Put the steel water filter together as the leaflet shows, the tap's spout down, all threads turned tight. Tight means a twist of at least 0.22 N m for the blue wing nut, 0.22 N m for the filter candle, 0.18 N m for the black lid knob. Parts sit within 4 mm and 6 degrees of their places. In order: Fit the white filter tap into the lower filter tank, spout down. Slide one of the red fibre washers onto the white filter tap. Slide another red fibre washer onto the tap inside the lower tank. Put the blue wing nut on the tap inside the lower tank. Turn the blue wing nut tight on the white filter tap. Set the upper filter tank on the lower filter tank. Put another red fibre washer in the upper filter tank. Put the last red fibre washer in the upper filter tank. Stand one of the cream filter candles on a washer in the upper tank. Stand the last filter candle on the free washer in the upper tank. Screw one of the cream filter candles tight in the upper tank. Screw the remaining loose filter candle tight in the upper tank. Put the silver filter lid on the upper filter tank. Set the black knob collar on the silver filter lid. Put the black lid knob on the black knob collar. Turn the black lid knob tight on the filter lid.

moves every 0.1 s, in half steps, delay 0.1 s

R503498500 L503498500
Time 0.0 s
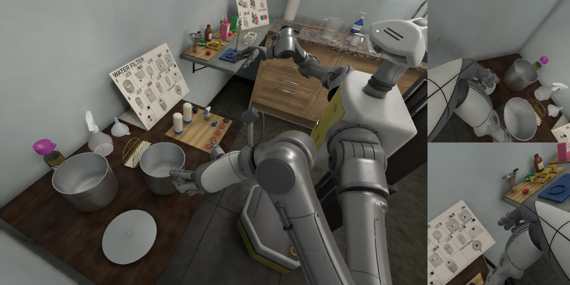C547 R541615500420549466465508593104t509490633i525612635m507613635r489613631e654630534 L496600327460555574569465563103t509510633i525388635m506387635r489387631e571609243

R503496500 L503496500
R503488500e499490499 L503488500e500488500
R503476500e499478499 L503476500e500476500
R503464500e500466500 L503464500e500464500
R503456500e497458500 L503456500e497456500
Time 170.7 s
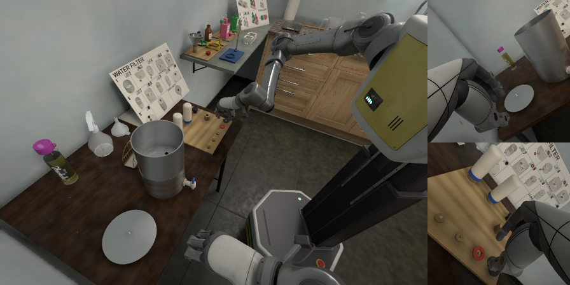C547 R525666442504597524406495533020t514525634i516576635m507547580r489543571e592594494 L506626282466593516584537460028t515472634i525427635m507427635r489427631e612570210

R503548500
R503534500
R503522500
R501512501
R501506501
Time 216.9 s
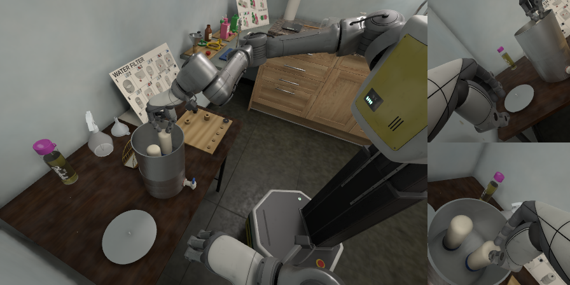C547 R467617368500600499405500530003t516536634i517563635m507547578r489544570e542577433 L506626282466593516584537460028t515472634i525427635m507427635r489427631e612570210

R503510503501620499500t500507499e492498360
R504510501504620498500m500500498e492460360
R506504500503594500500r500501499e491440394
R503492500503548500500t500507498m500500498r500501498
R503486503t500505498m500500497r500501497e496472480
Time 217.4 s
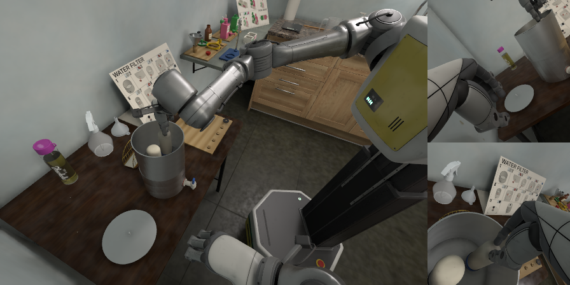C547 R468616368500600500470500595000t517539634i517563635m507547575r489545566e539569407 L506626281466593516584537460028t515472634i525427635m507427635r489427631e612570210

R503488506500502500500t500502499i500498499m500500497
Rt499494501i499505501m500498505r500499506
Rt499494502m500499505r500499506
Rr500499506
R503498500m500501502
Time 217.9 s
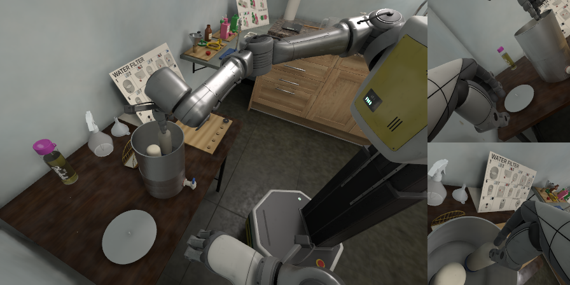C547 R468615368500600500471500596003t516536634i517565635m507546578r489544570e539567407 L506626281466593516584537460028t515472634i525427635m507427635r489426631e612570210

Rm499501502
hold
hold
R501498501500452500500m500500501e493484556
R501500501500406500500
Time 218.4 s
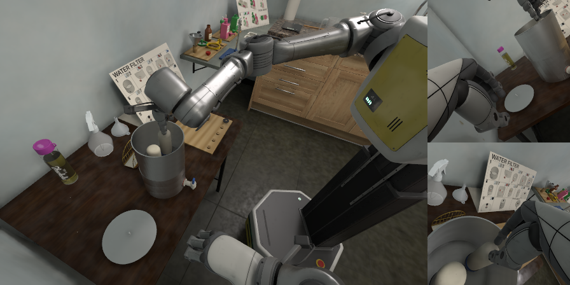C547 R467615368500600500459500591004t516536635i517565635m506547580r489543571e538566411 L506626281466593516584537460028t515472634i525427635m507427635r489427631e612570210

R505500507500384500500e496482632
R505500507499380499500e507494626
R504498504499380499500
R503500500499380499500
R501498501497380500500e520488588
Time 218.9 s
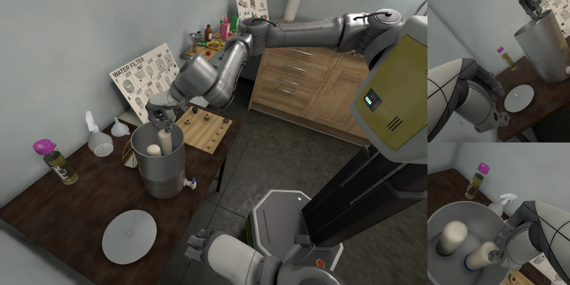C547 R467615368501600501400501509004t516536635i517565635m507547580r489543571e540563442 L506626282466593516584537460028t515472634i525427635m507427635r489427631e612570210

R503498503497382500500
R502496504497388500500
R502496504497396500500
R500496503496402499500
R500496503497406500500
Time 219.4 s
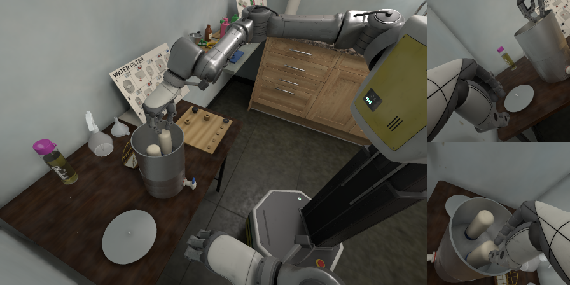C547 R468616368501600502437502422004t516536635i517565635m507547580r489543571e542557452 L506626282466593516584537460028t515472634i525427635m507427635r489427631e612570210

R500494500497414500500
R503500500497444500500
R506508500
R504512504
R502510504500506500500
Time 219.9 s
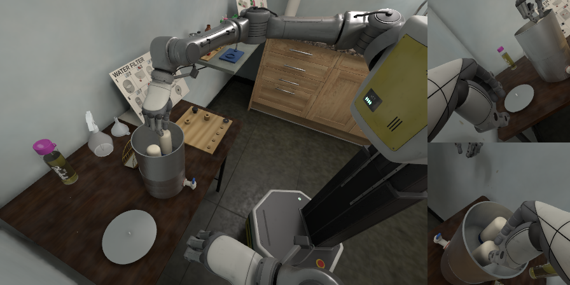C547 R467617368500600500473500404003t516537634i517565635m507547580r489543571e541558447 L506626282466593516584537460028t515472634i525427635m507427635r489426631e612570210

R502510504500534500500
R502510504501566499500e507484528
R503510503499582499500t500499500e507476528
R504508501497588500500
R504508501499592501500
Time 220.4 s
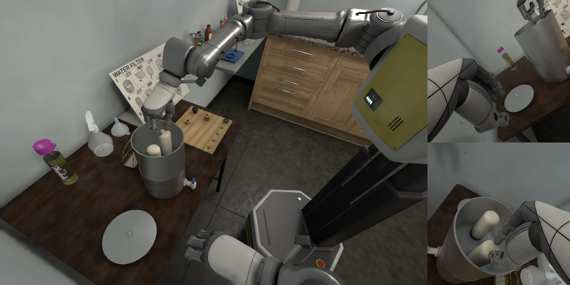C547 R467617368501600501422501437004t516536634i517566635m507547580r489543571e542554452 L506626282466593516584537460028t515472634i525427635m507427635r489426631e612570210

R504508501499600501500
R503508500499610501500
R503508500499616501500e481534426
R504508498501620501500e480522406 L501498501
R503508500501620501500i499499501e481524388
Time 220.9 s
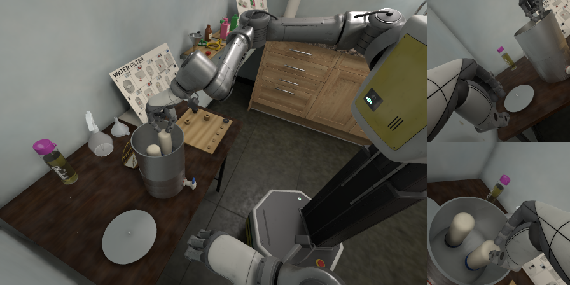C547 R468617369501600499405501532004t516536634i517565635m507547580r489543571e539561440 L506626282466593516584537460028t515472634i525427635m507427635r489426631e612570210

R501508499501620501500t500499501e486524373
R501508499501620501500e492522360
R504508498503620500500e500504351
R504502498504590501500i499501500e503482381
R504490498504544501500
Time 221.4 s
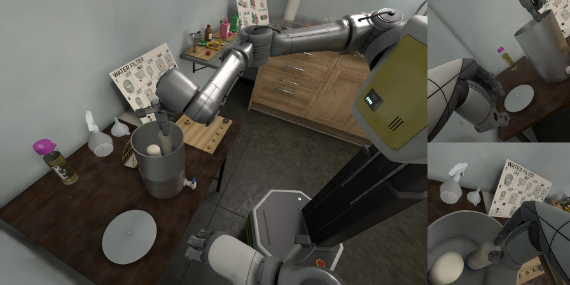C547 R468617368500600499465501594004t516536635i517565636m507547580r489544571e538562410 L506626281466593516584537460028t515472634i525427635m507427635r489427631e612570210

R503486503e499480477
R504488504i500499499
Rt500501499
hold
Ri500501500
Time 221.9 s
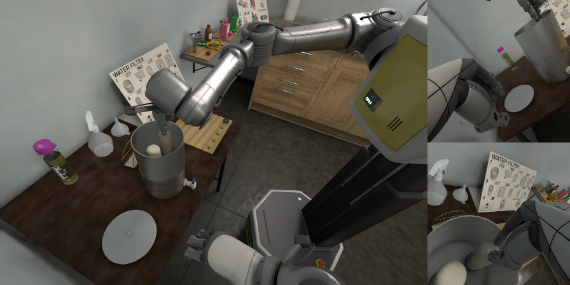C547 R468615368500600500470500595003t516536634i517564635m507547580r489543571e537559408 L506626282466593516584537460028t515472634i525427635m507427635r489427631e612570210

R500498503500472500500
R500498503500426500500
R502500507497392500500e496486621
R505500507497382500500
R504498504499380499500
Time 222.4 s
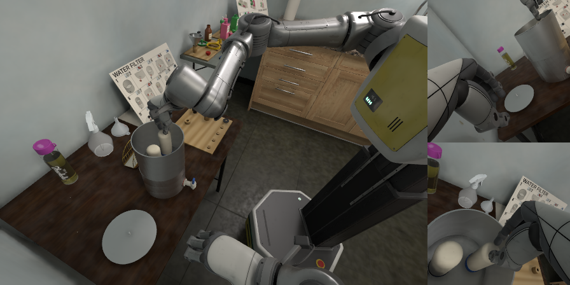C547 R467615368500600500418500557003t516536634i517565635m507547580r489543571e537556430 L506626282466593516584537460028t515472634i525427635m507427635r489427631e612570210

R503498500499380499500e516486601
R501498499497380500500
R501498501497382500500e519484574
R503498503497390500500
R503496503496402502500e507462525 Le497502500
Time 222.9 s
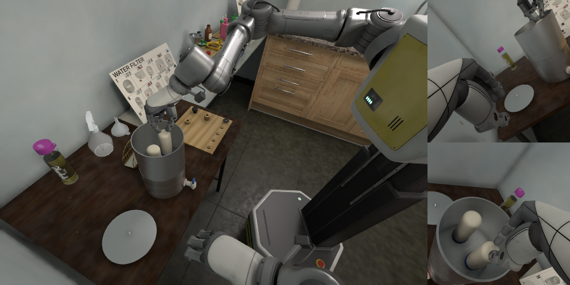C547 R468616368500600502414501449003t516536634i517565635m507547580r489543571e541552451 L506626282466593516584537460028t515472634i525427635m507427635r489427631e612570210

R500494503496412499500
R497494503497416500500
R499496501497418500500
R503498500499422499500e488524459
R506500500499448499500
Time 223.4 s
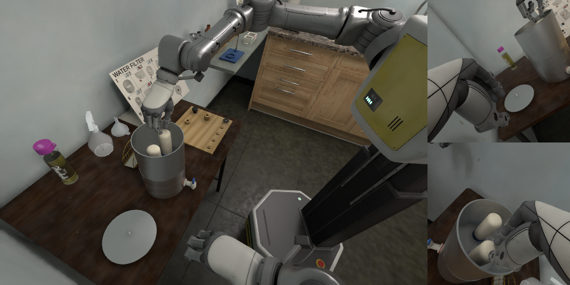C547 R467616368500600501469501405003t516536634i517565635m507547580r489543571e540548448 L506626282466593516584537460028t515472634i525427635m507427635r489427631e612570210

R504504498499478499500
R503508503
R504512504500504500500
R503508503500526500500e500480503
R502508504500554500500e502454513
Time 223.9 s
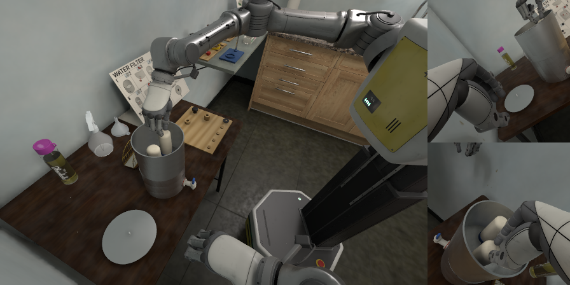C547 R467617368500600501467500406004t516536634i517565635m507547580r489543571e540548447 L506626282466593516584537460028t515472634i525427635m507427635r489427631e612570210

R502508504500570500500e506444514
R506508503500572500500t500500501e503454503
R504508501499570499500t500499501e501478499
R504508501497570500500e499510499
R504510501499576501500i499501500e497526494
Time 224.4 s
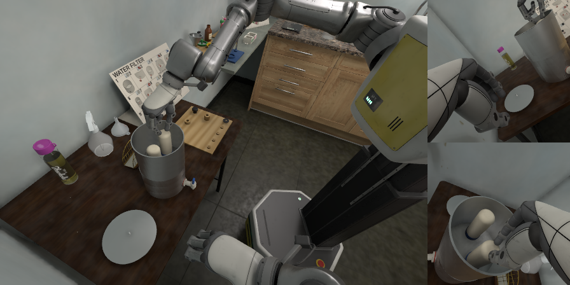C547 R467617368501600501418501443004t516536635i517565635m507547580r489543571e541539449 L506626282466593516584537460028t515472634i525427635m507427635r489427631e612570210

R504510501499594501500e490532475
R503508500499612501500e483530447
R504508498500620503500e479526422
R504508498501620501500e480524395
R501508499501620501500i499501501e480526382
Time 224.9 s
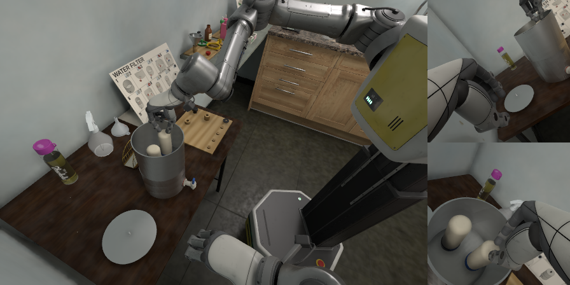C547 R467617369501600499406501534004t516536635i517565635m507547580r489543571e537544435 L506626282466593516584537460028t515472634i525427635m507427635r489426631e612570210

R501508499501620501500e489534373
R501508499501620501500e496536361
R504504498503606500500
R504494498504564501500
R504486501i500499499
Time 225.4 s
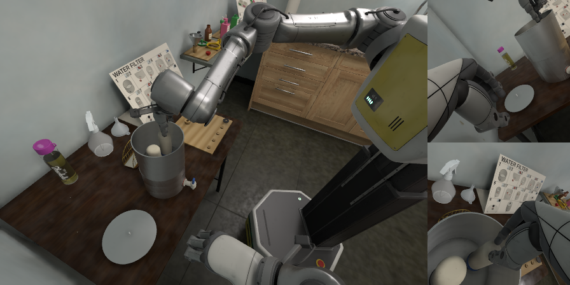C547 R467617368501600499469501595005t516536635i516567637m507547580r489543571e537550408 L506626281466593516584537460028t515472634i525427635m507427635r489427631e612570210

R504486504i500498499
hold
hold
hold
R501500501500454500500
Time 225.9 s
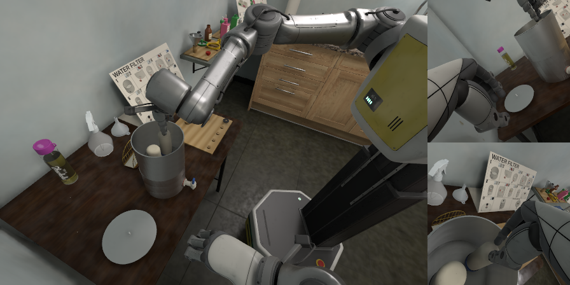C547 R468615368500600500470500596004t516535635i517565636m507547580r489543571e537549407 L506626282466593516584537460028t515472634i525427635m507427635r489427631e612570210

R500500503500406500500t500501500
R503498508499382499500e500470622 Le497502500
R505496507497380500500e507474617
R504496501497380500500e513482607
R504500498499380499500
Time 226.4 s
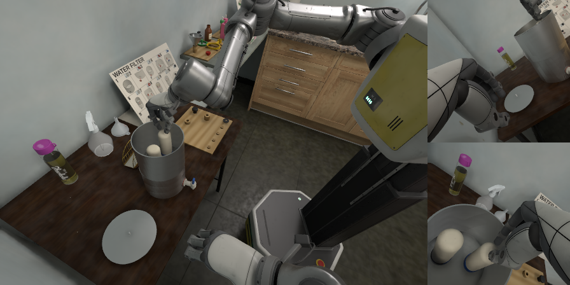C547 R467615368500600501405500530004t516536635i517565636m507547580r489543571e537542435 L506626282466593516584538460028t515472634i525427635m507427635r489426631e612570210

R503500500499380499500e521492587
R501494501497384500500
R503496503496400502500e512474535
R502496504494418500500
R500494503497428500500
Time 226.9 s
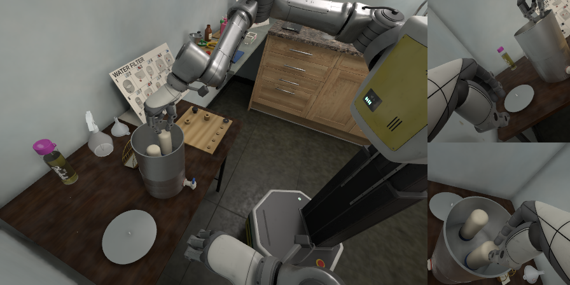C547 R468616368500600501419501441004t516536635i517565636m507547580r489543571e541537449 L506626282466593516584537460028t515472634i525427635m507427635r489426631e612570210

R501500501497448500500
R501504499497474500500e497498486
R503510503
R503510503
R503510503500518500500t500500499e497496489
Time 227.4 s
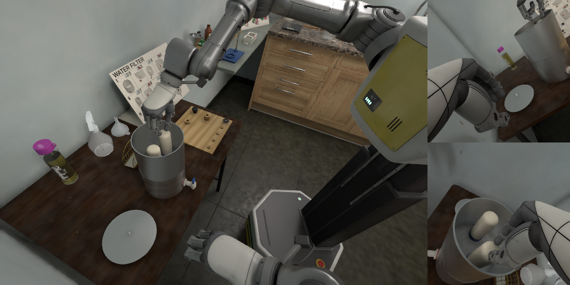C547 R467617368500600500435500424004t516536635i517565636m507547580r489543571e541535447 L506626282466593516584538460028t515472634i525427635m507427635r489427631e612570210

R503510503500544500500e498496493
R504510501500560500500
R504508501500570500500
R504508501500588500500
R503508500499608501500e484530450
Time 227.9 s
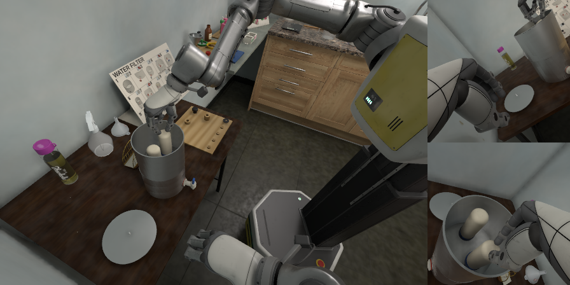C547 R467617368501600500403501477004t516536634i517565636m507547580r489543571e540537446 L506626282466593516584537460028t515472634i525427635m507427635r489427631e612570210

R503508500499618501500e479522422
R503508500500620503500t500500501e478522399
R503508500501620501500t500500501e482528386
R501508499501620501500e489530376
R503508500501620501500
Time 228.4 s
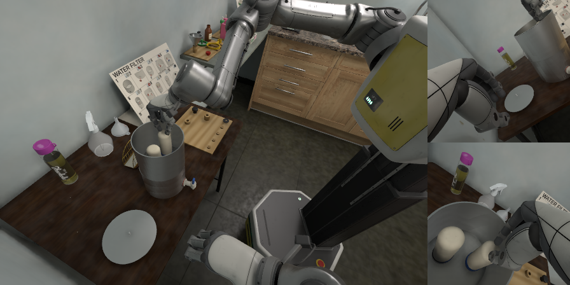C547 R467617369501600499426501567004t516535635i517565636m507547580r489543571e536541423 L506626282466593516584537460028t515472634i525427635m507427635r489427631e612570210

R504506498504612501500
R504496498504574501500
R503486500
R503486503501506501500
R506490505
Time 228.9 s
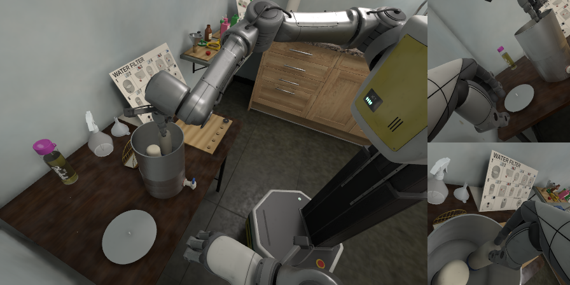C547 R467616368500600500470500595004t516536635i517565636m507547580r489543571e537546407 L506626281466593516584537460028t515472634i525427635m507427635r489427631e612570210

hold
R503496503
hold
hold
hold
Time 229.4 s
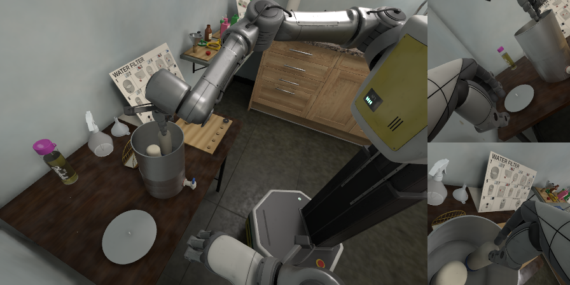C547 R467615368500600500470500596004t516536635i517565636m507547580r489543571e537546406 L506626281466593516584537460028t515472634i525427635m507427635r489427631e612570210

R503498506
hold
hold
hold
R501500501500452500500e496484545
R500500503500402500500
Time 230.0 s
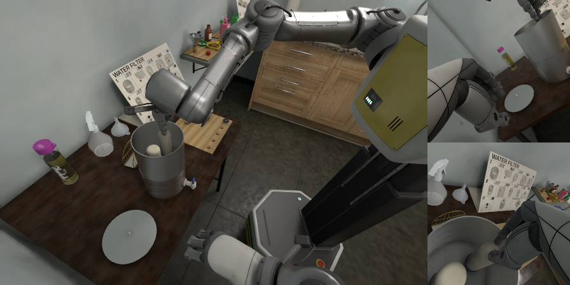C547 R467615368500600500467500595004t516536635i517565636m507547580r489543571e536544410 L506626282466593516584537460028t515472634i525427635m507427635r489427631e612570210

R503498506500378500500e500468622
R504498504499376499500
R504496501499376499500e515484614
R503498500497374500500e520484605
R504498501496374499500
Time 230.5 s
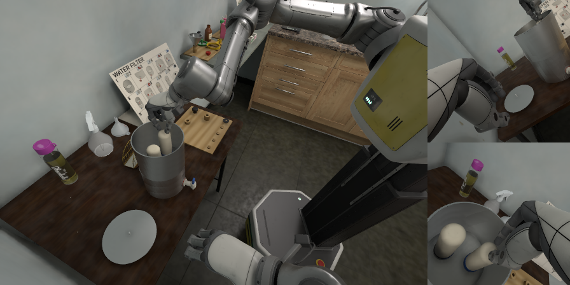C547 R467616368500600502400500504004t516536635i517565636m507547580r489543571e538538440 L506626282466593516584537460028t515472634i525427635m507427635r489426631e612570210

R503498503496384499500
R502500504496426502500
R500506503497470503500
R501512501
R501510501499508499500e497508492
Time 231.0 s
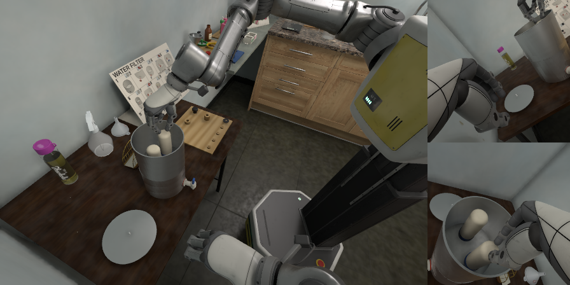C547 R467617368500600501413500451004t516536635i517565636m507547580r489543571e541537448 L506626282466593516584537460028t515472634i525427635m507427635r489427631e612570210

R503510503499548499500e492518479
R503510503500590500500e485528457
R503508500500616500500e481524431
R503508500500624500500e479520405
R503508500501626501500t500501499e481528388
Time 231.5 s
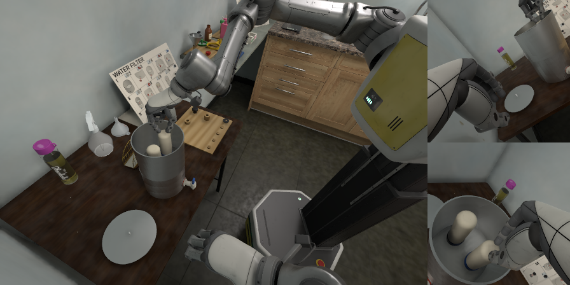C547 R467617369501600499401501513005t516535635i517565636m507547580r489543571e538540436 L506626282466593516584537460028t515472634i525427635m507427635r489426631e612570210

R503508500503624503500e487532377
R503508500503624503500e494540364
R503506500503620500500e503546357
R503496500503582500500t500503500
R506486500503534500500
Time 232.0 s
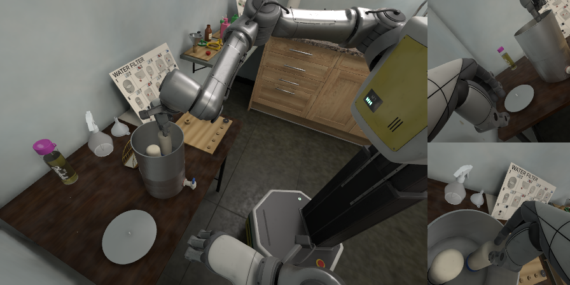C547 R467617368500600499464501593005t516535634i517566636m507547580r489543571e537548408 L506626281466593516584537460028t515472634i525427635m507427635r489427631e612570210

R504484504i500498499
hold
Rt500499500
Ri500501500
R503498500
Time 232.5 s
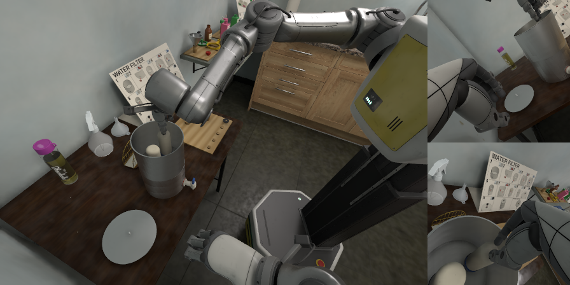C547 R467615368500600500470500596002t516537634i517564635m507547580r489543571e537547407 L506626282466593516584537460028t515472634i525427635m507427635r489427631e612570210

hold
hold
hold
hold
R504498501
hold
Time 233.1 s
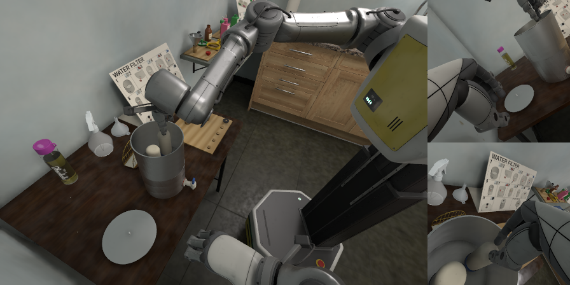C547 R467615368500600500470500596003t516536634i517565635m507547580r489543571e537547407 L506626282466593516584537460028t515472634i525427635m507427635r489427631e612570210

hold
R502498504500450500500
R502498504500402500500e495468604
R503498506499378501500
R504498504497376500500e507476617
R504500501499374499500
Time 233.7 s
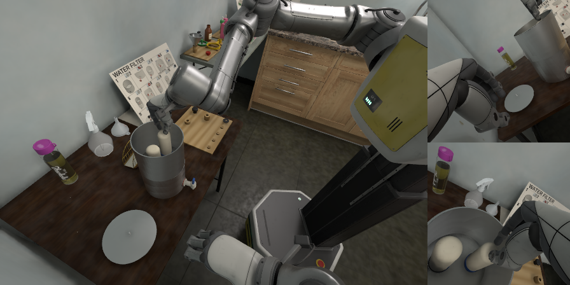C547 R467615368500600501407500537003t516536634i517565635m507547580r489543571e537540430 L506626282466593516584537460028t515472634i525427635m507427635r489426631e612570210

R503500500499374499500e519492601
R501500501499374499500
R503496503497384500500e517486559
R502500504496426502500
R502506504496470502500
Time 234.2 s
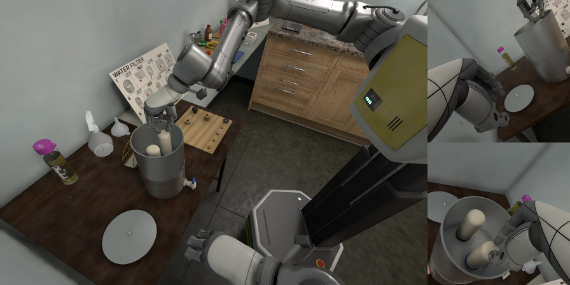C547 R467616368500600501412501453003t516536634i517565635m507547580r489543571e541537448 L506626282466593516584537460028t515472634i525427635m507427635r489426631e612570210

R503512503
R503512503497508500500
R503508503499548499500e494520483
R503508503500590500500i499501501e485522454
R503508503500616500500e480524427
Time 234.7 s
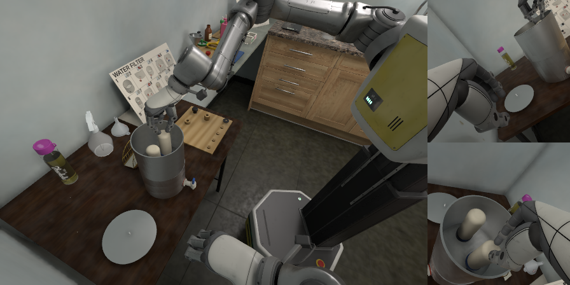C547 R467617368500600500402500480003t516536634i517564635m507547580r489543571e540540445 L506626282466593516584537460028t515472634i525427635m507427635r489427631e612570210

R503508503500624500500i499501501e479520405
R503508503501626499500e481522385
R503508503503624500500i499502501e486528373
R504508501503624500500i499503501e494542362
R506506503503620500500i499504501e503544357
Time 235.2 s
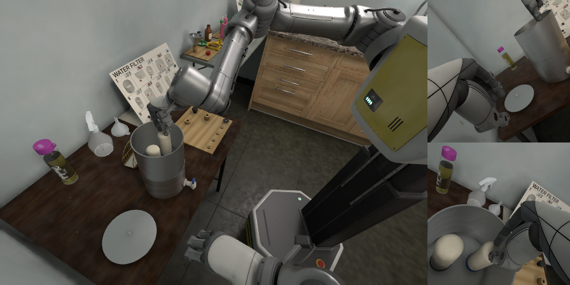C547 R467617368499600499439500579003t516535634i517563635m507547580r489543571e536545418 L506626282466593516584537460028t515472634i525427635m507427635r489427631e612570210

R509498502501580499500t500501501
R507486501501534499500i499505501
R504484504
Ri500501500
Rt500500499i500499499
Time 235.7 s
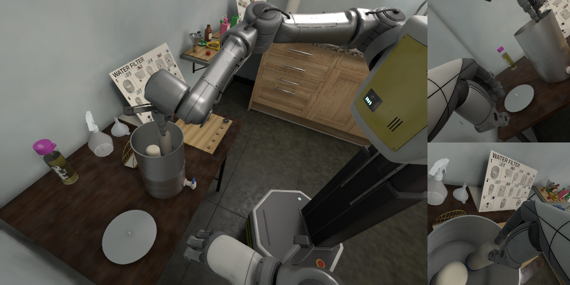C547 R467616368500600500471500596005t516536635i516567636m507547580r489543571e537547407 L506626282466593516584537460028t515472634i525427635m507427635r489427631e612570210

R504498501i500498499
hold
R503498503500494500500
R502498504500456500500
R502498504500410500500
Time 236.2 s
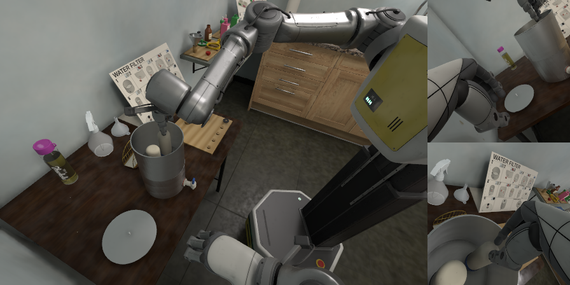C547 R467616368500600501452500588003t516536634i517565635m507547580r489543571e536546411 L506626281466593516584537460028t515472634i525427635m507427635r489427631e612570210

R503498506500382500500e500468619
R504498504499376499500
R504498501499376499500e515480614
R503500500497374500500
R503498500497374500500e521492590
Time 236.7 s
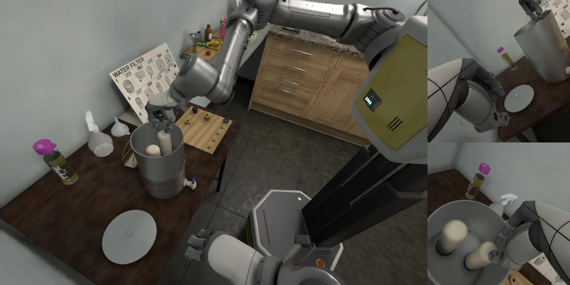C547 R467616368500600502400500495003t516536634i517565635m507547580r489543571e538540440 L506626282466593516584537460028t515472634i525427635m507427635r489427631e612570210

R503498503496380499500
R503500503496420502500
R500506503496468502500
R501512501
R501512501499504499500
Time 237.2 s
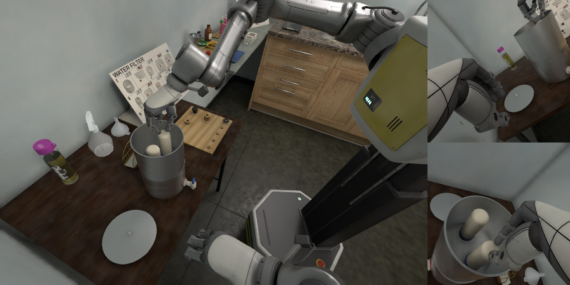C547 R467617368500600500413500451003t516536634i517565635m507547580r489544571e541539449 L506626282466593516584537460028t515472634i525427635m507427635r489427631e612570210

R503508503500542500500
R503508503500588500500e487524461
R503508503500616500500i500501501e481520434
R503508503500624500500e479518408
R503508503501624501500e479524389
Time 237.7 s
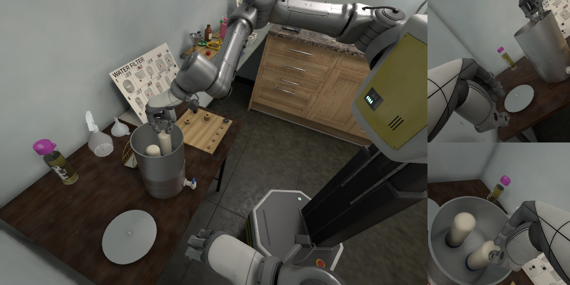C547 R467617368500600499402500522003t516536634i517564635m507547580r489544571e538543438 L506626282466593516584537460028t515472634i525427635m507427635r489427631e612570210

R503508503503624500500e486526373
R504508501501626499500i499503501
R504506501501622499500
R507498501503584500500i499504501
R507486501503538500500
